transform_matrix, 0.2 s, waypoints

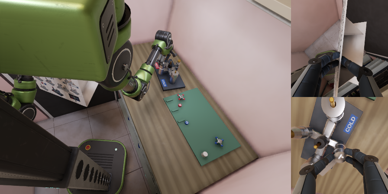R 603 -471 993, 0 0 -100, -75 67 0, 25, tips 0 -22 146, 12 20 146, -12 21 147. L 406 223 1072, -4 29 -96, 94 -32 -13, 0, tips 0 7 144, 12 -6 146, -12 -7 146. Base. Camera -175 -321 1671, 56 -4 -82, 5 -100 8
right matrix: -0.666 -0.746 0.003 0.603 -0.746 0.666 0.004 -0.471 -0.005 0.001 -1.000 0.993; gripper: 0.025; thumb: 0.000 -0.022 0.146; index: 0.012 0.020 0.146; middle: -0.012 0.021 0.147
left matrix: 0.348 0.937 -0.037 0.406 0.902 -0.324 0.285 0.223 0.255 -0.132 -0.958 1.072; gripper: 0.000; thumb: 0.000 0.007 0.144; index: 0.012 -0.006 0.146; middle: -0.012 -0.007 0.146
base: 0.000 0.000 0.000

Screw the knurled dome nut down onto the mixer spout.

right matrix: -0.679 -0.734 0.007 0.603 -0.734 0.679 0.005 -0.471 -0.008 -0.001 -1.000 0.992; gripper: 0.009; thumb: 0.000 -0.008 0.141; index: 0.012 0.013 0.144; middle: -0.012 0.012 0.144
left matrix: 0.350 0.936 -0.032 0.406 0.900 -0.327 0.290 0.224 0.261 -0.130 -0.957 1.073; thumb: 0.000 -0.017 0.130; index: 0.012 0.016 0.133; middle: -0.012 0.017 0.132
